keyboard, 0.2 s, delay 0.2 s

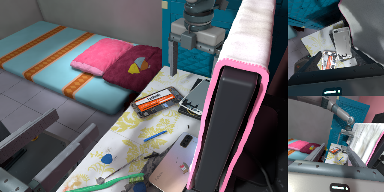R -148 288 244, 50 10 86, 87 -10 -49, 92. L 120 399 493, 2 100 -2, 72 -2 -69, 124. Camera 460, -4 68 73, 100 5 0

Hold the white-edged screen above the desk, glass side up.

R> a1 s1 e1
